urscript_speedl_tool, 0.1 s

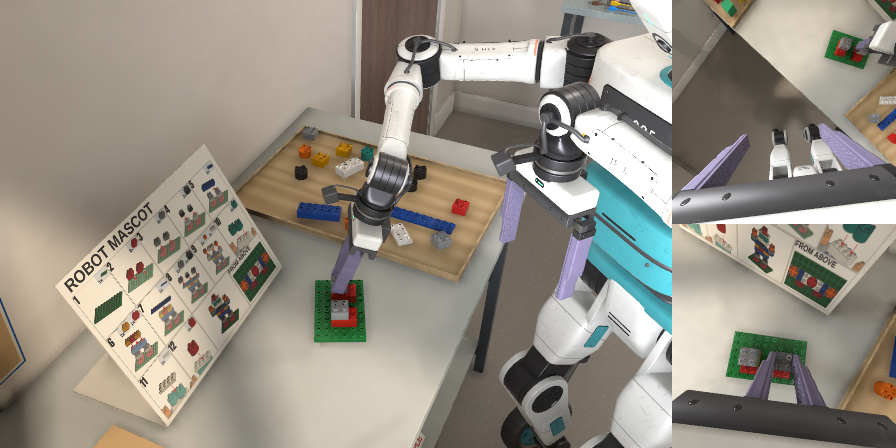R 3 947 1010, -32 95 0, -1 0 100, 30. L 297 724 811, 0 100 0, -42 0 91, 128. Base. Camera 1001, 0 63 78, 100 0 0

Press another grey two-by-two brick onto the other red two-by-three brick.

speedl(in_tool([-0.007, 0.000, 0.021, 0.00, 0.00, 0.00]), a=5) # right
rq_move(255) # right
speedl(in_tool([0.000, 0.000, 0.000, 0.00, 0.00, 0.00]), a=5) # left
rq_move(0) # left
set_base([0.000, 0.000, 0.00])
